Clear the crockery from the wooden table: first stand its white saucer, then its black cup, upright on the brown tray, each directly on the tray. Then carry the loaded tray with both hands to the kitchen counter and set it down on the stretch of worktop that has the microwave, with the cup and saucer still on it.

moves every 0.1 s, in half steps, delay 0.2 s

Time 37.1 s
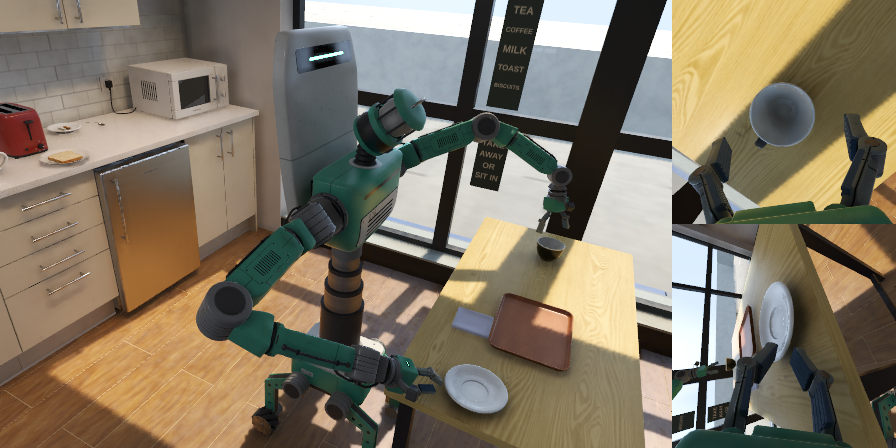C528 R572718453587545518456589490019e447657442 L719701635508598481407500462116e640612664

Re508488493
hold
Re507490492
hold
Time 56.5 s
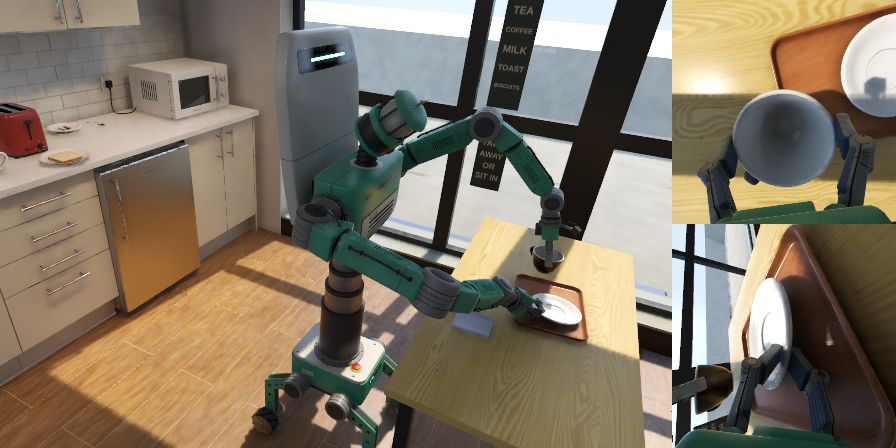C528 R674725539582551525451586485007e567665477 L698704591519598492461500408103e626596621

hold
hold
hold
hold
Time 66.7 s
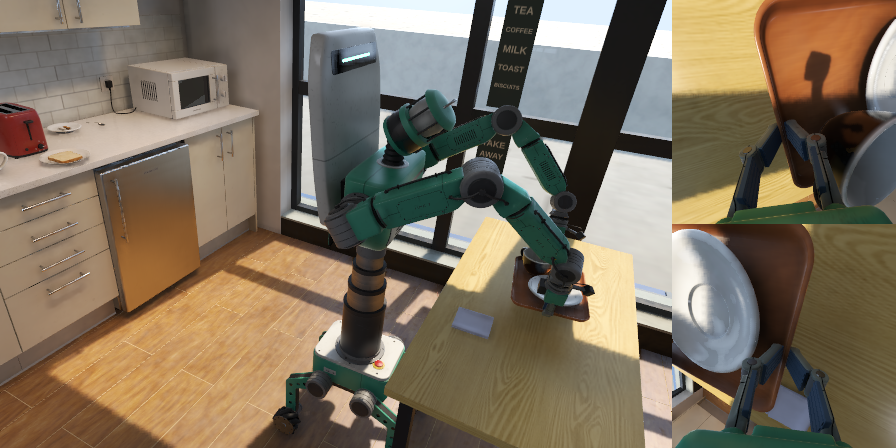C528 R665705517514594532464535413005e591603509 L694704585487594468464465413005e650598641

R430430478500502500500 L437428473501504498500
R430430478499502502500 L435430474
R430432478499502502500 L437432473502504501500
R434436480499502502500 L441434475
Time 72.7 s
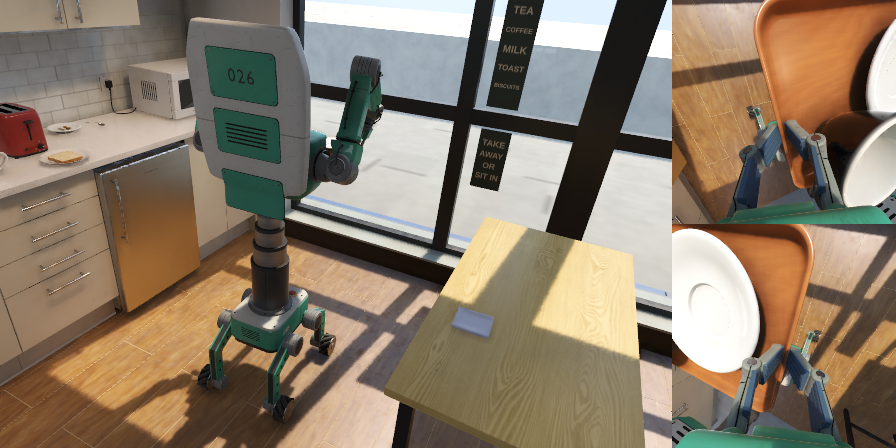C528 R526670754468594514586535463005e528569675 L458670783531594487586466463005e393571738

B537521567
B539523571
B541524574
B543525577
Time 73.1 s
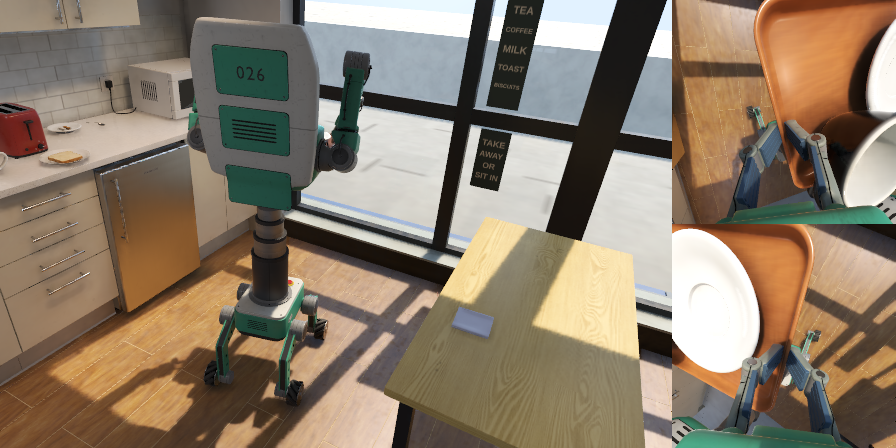C528 R503670785466594507592535480005e521569707 L431670801533594493592466480005e376571744

B544526580
B545527582
B546528584
B547528585
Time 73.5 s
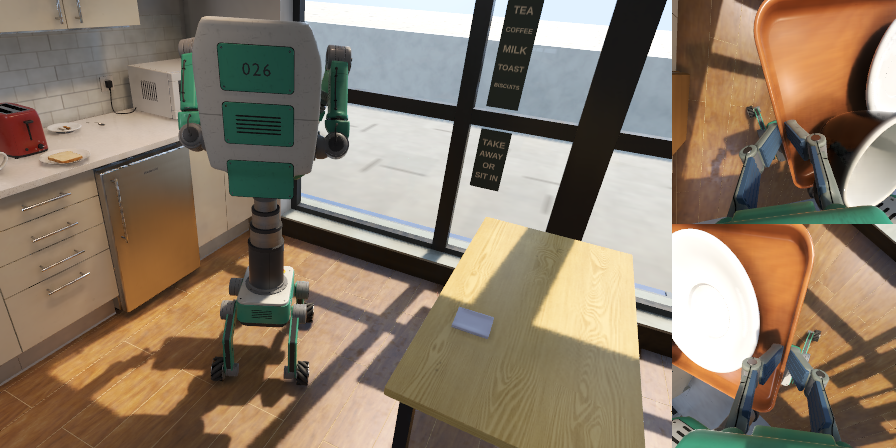C528 R468670817465594499594535502005e504569744 L394670816534594501594466502005e355571748

B547528586
B547528586
B546528585
B546528584
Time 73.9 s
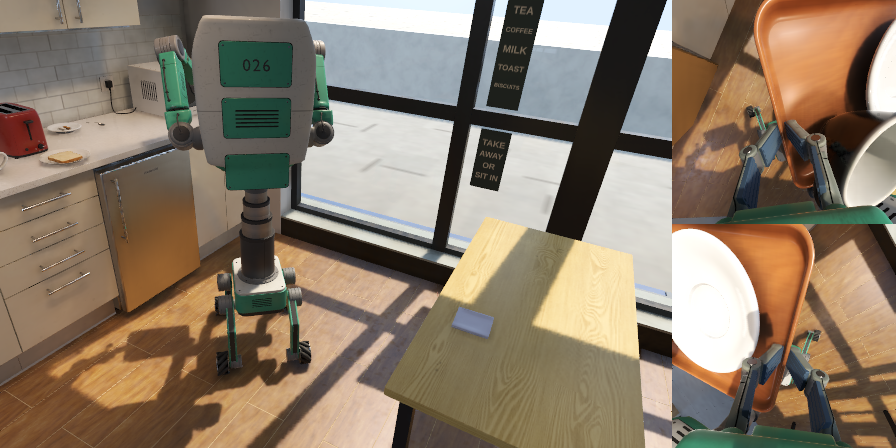C528 R429670839466594491591535523005e476569780 L357670821533594508591466523005e331571745

B546527583
L499496497 B545526581
B543526578
B541525575
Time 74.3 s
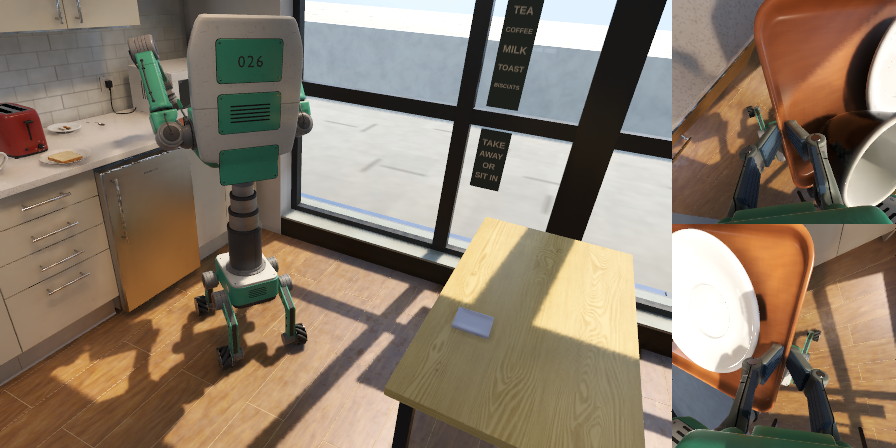C528 R373670853470594482581535547005e440569807 L309670816530594517581466547005e308571737

B539523571
B537521568
B535520564
B532518559
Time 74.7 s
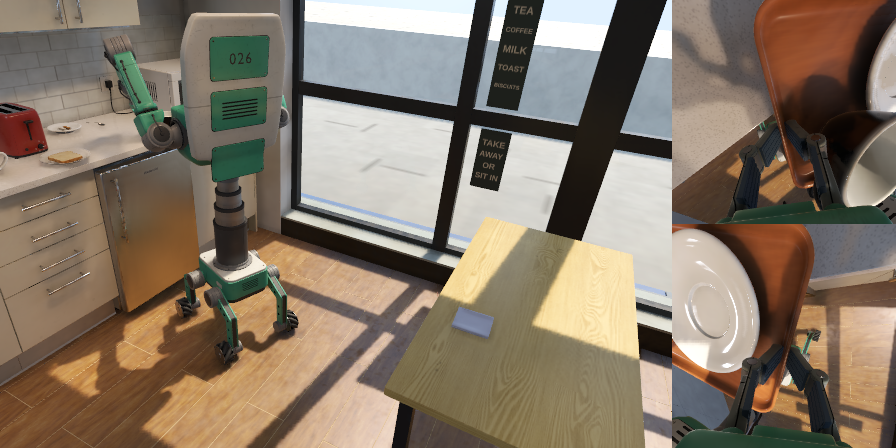C528 R328670853475594476568535564005e403569823 L274670802525594524569465564005e290571725

B529517553
B527515547
B524513541
B520511536
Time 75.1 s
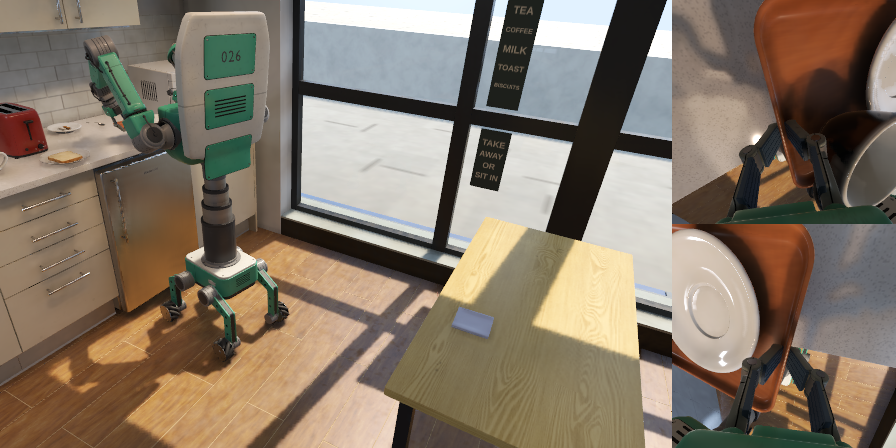C528 R295670846479594472556535575005e372569829 L250670787521594528557466575005e278571713

B516509530
B513506523
B509504516
B506503509
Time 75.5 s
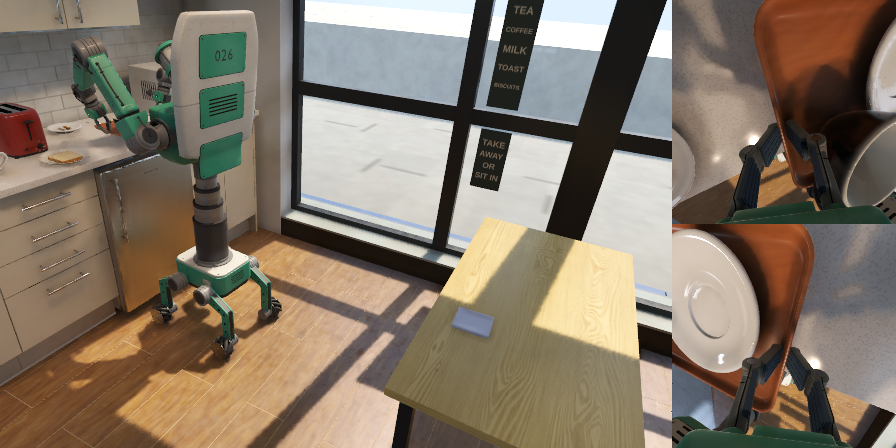C528 R275670838482594470548535580005e352569830 L236670775518594530549465580005e272571705

hold
hold
hold
hold
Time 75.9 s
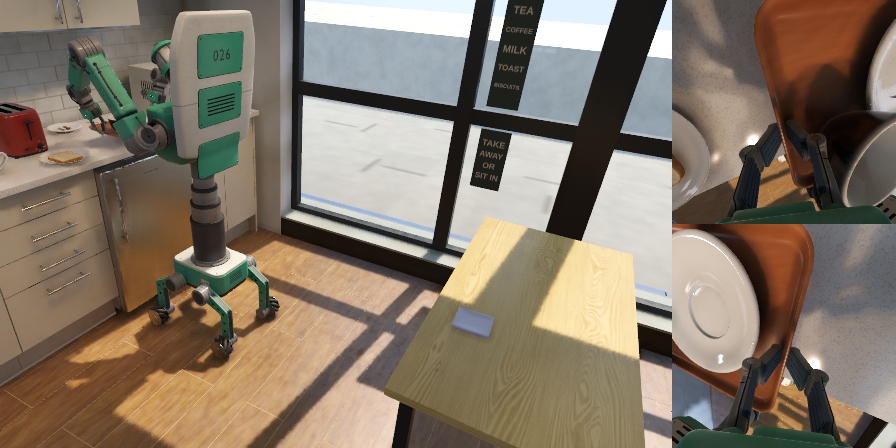C528 R271670837483594470547535581005e346569831 L233670773517594530547465581005e270571702

hold
hold
hold
R498500504500500500500 L498498504500500500500
R491504509 L491504509
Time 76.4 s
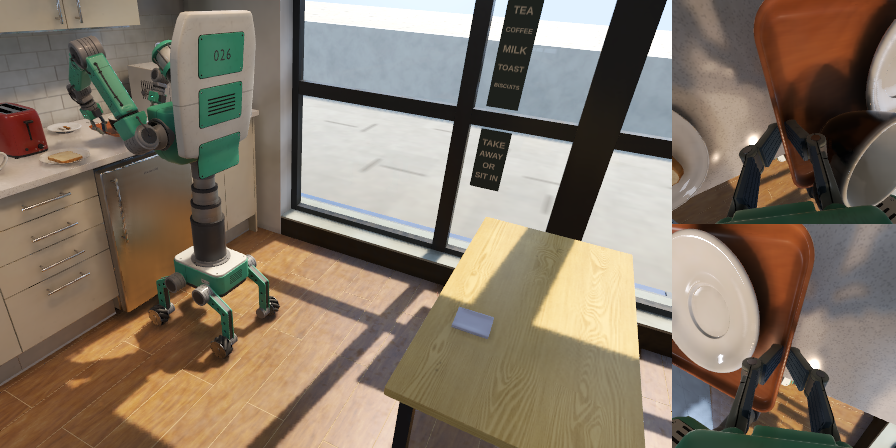C528 R271670837483594470547535581005e346569831 L234670773517594530547466581005e270571702

R482512516 L483510514
R479516518 L479516518
R476518523 L474520522
R473522524 L473520524
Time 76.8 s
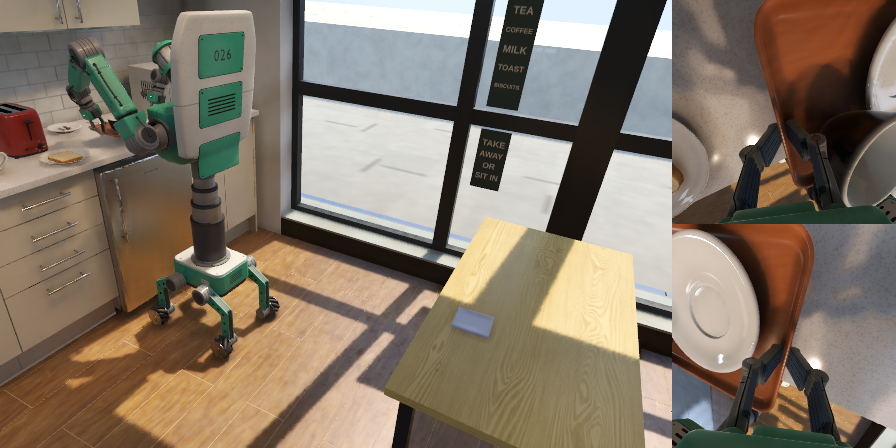C528 R269672839482594469547535581005e344571832 L232672775518594530547465581005e268573704

R473522524 L474518522
R475518521 L475516521
R482512517 L480512516
R487508511 L487508511
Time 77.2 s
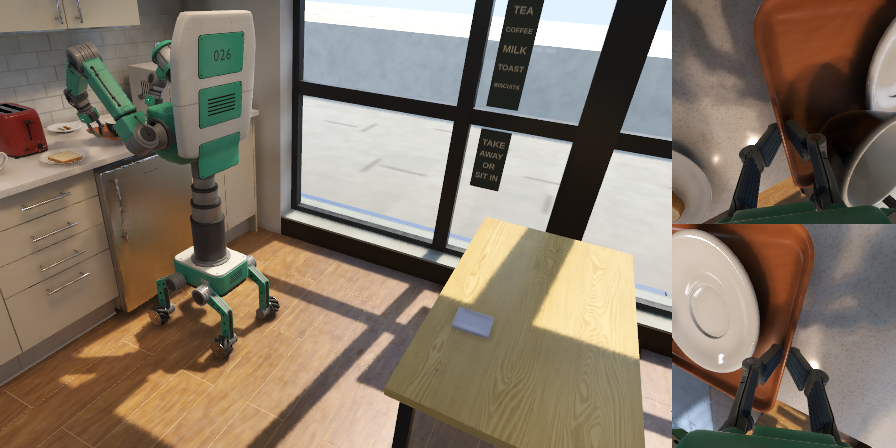C528 R263678844483593469547536581005e338577837 L226677780518594530547465581005e262578709

R494502506 L495502504
L500496500
hold
hold
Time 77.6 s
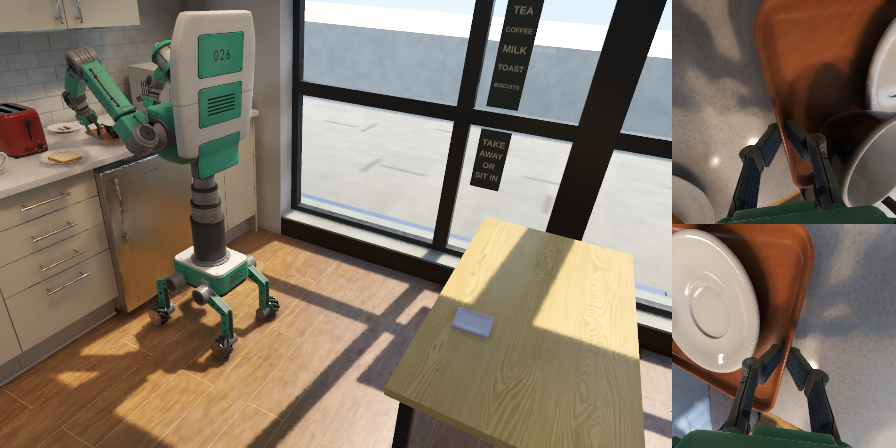C528 R259681847483593469547536581005e334580839 L222680783518594530547465581005e260582712

hold
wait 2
R504494497503500499500 L504496497
hold
hold
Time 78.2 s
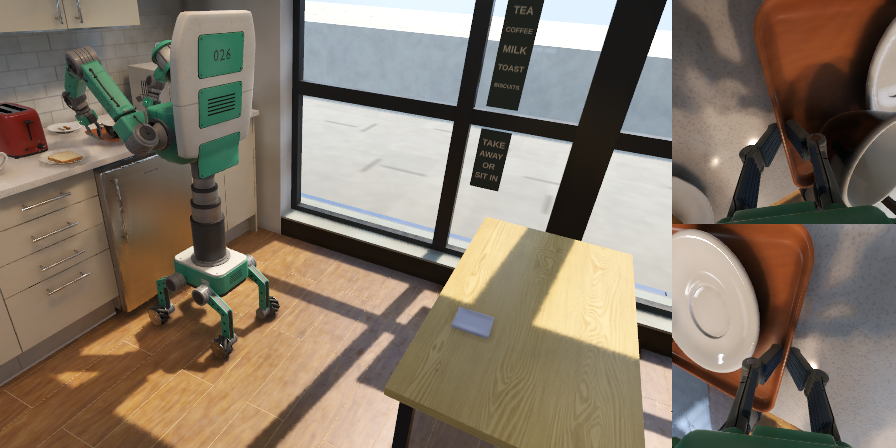C528 R259681847482593469547536581005e334580839 L222680783517594530547465581005e260582712

hold
R503500499 L504500497
R503506499 L502506496
R503510499 L501510498497500501500
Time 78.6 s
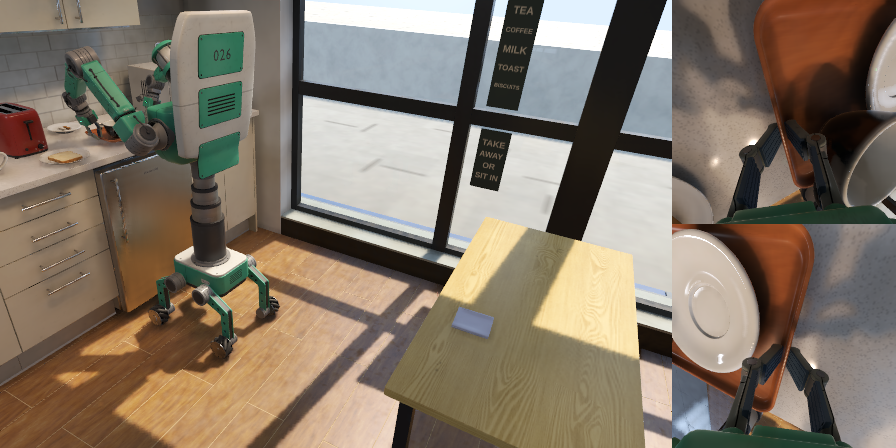C528 R259681847483594470547535581005e334580838 L222681783517594530547465581005e259582712

R503512499 L501510498
R503512499 L504510497
R503510499 L504510497
R503508499 L502508496
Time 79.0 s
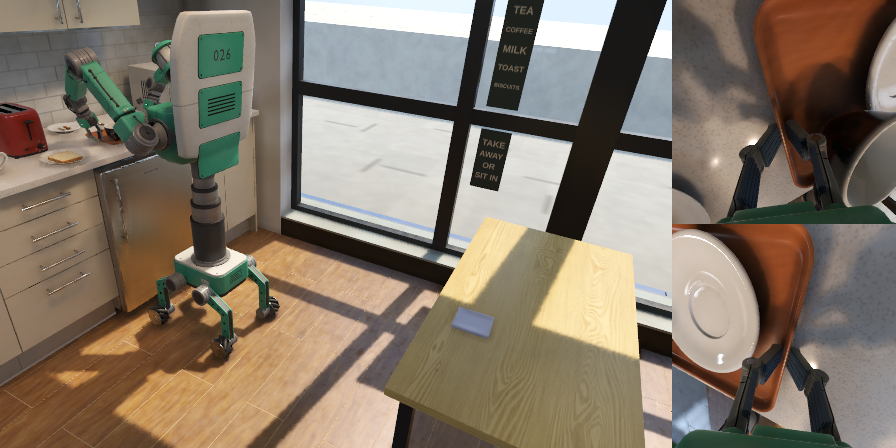C528 R259684847483594470547535581005e333581839 L222683783517594530547465581005e258583713

R503506499 L502508496
R503504499 L502504496
R503504499500500500511 L503504499500500500511
hold
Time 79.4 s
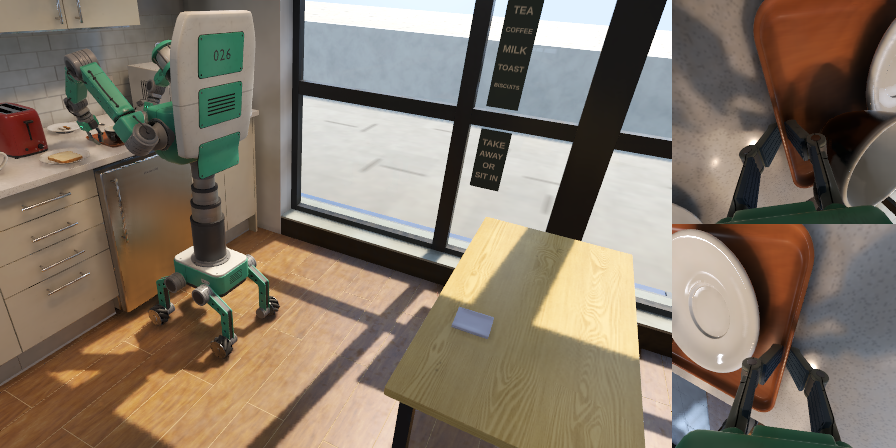C528 R259687847483594469547535581005e332583840 L222687783517594530547465581005e257585714

hold
hold
hold
hold
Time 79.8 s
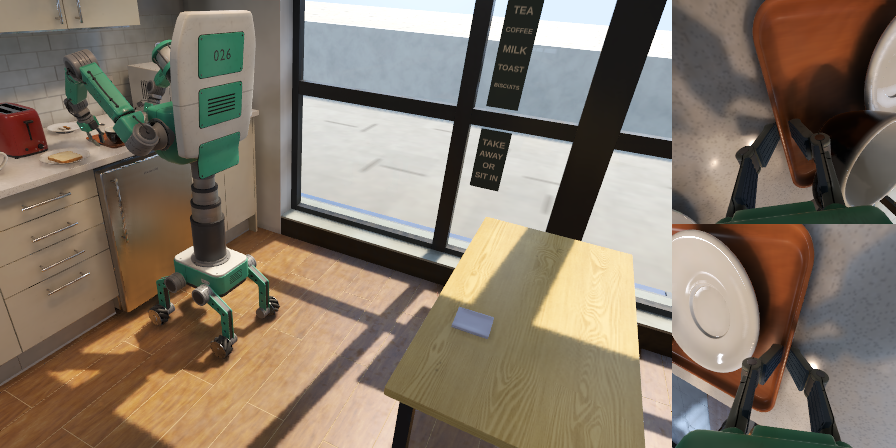C528 R259688847483593469546536581005e331583841 L222687783517594530547465581017e257585714

hold
hold
hold
hold
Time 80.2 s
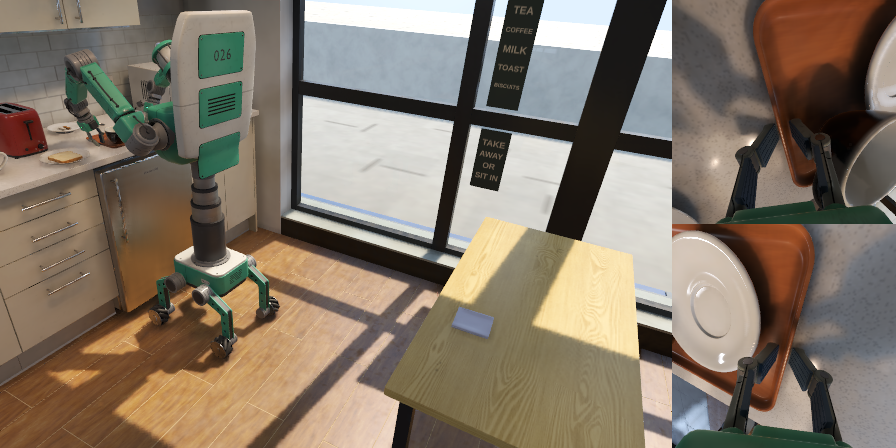C528 R259687847483594469546535581016e331583841 L222687783517594530547465581017e257585714

R505486503 L499486493
R508472507 L499472490
R514456508 L500456484
R521446507 L503446479
R532434504 L511434472
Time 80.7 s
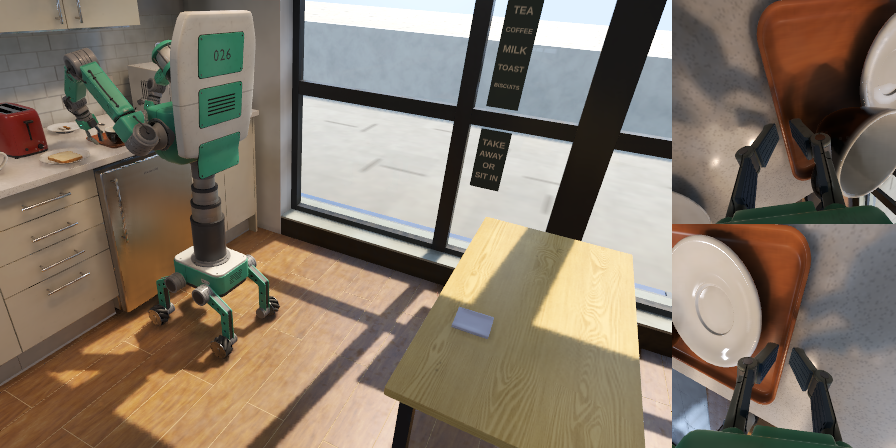C528 R260684848483594469547535581017e333582841 L222684782517594530547465581017e258584713

R542426498502500501517 L524426465500500500517
R556428485 L541426458
R563432475500500500533e556458469 L553432456499500502533
R563442473 L556442460
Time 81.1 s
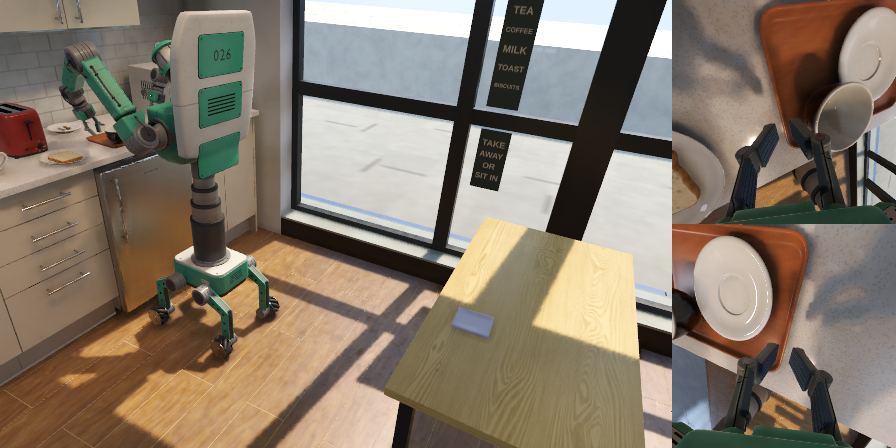C528 R267670849482594470546535581017e342574838 L225670775517594530547465581017e264576706

R555450475498500499532 L550450466498500499540
R542458482 L539458471499502497536
R532464488 L526464478
R517478493 L514478487
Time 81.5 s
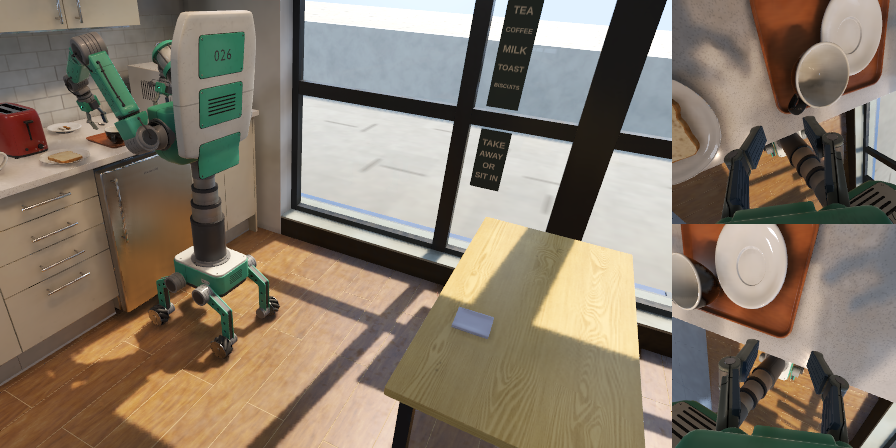C528 R278660844482594470547535581060e356565831 L235660768516594530547466582047e275567696

hold
R502498501
hold
hold
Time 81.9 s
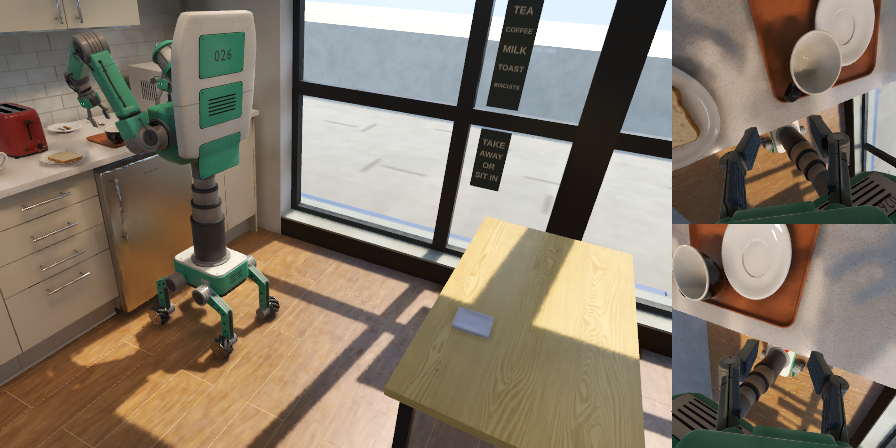C528 R282655842482594469547535581060e360563829 L238655765517594530547466581060e279565692

hold
hold
hold
hold
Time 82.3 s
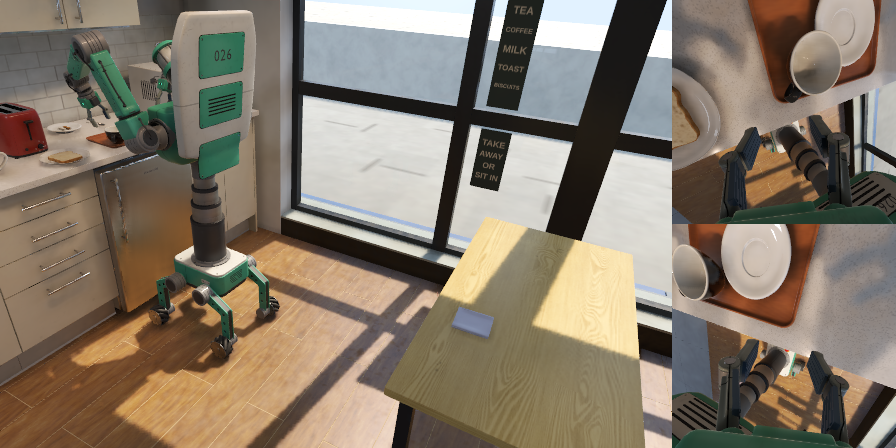C528 R283655842482594469547535581060e361563829 L238655765517594530547465581060e279565692

hold
hold
hold
hold
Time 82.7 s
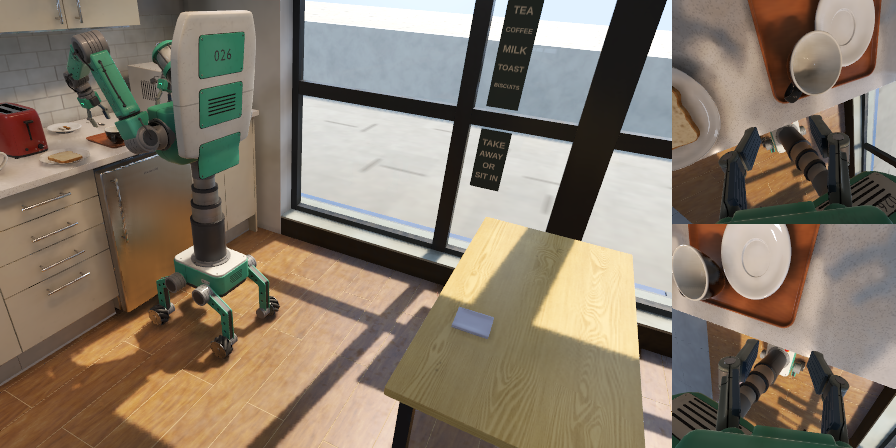C528 R282655842482594469547535581060e361563829 L238655765517594530547465581060e279565692

hold
hold
hold
hold
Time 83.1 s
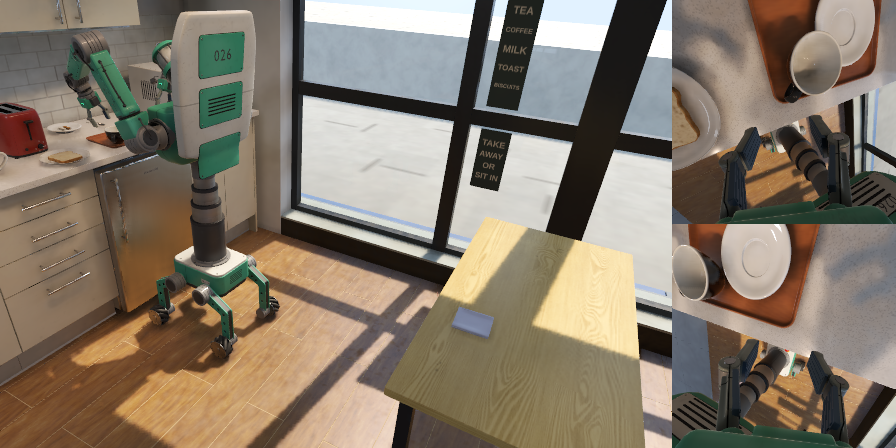C528 R282655842482594469547535581060e360563829 L238655765517594530547466581060e279565692

done
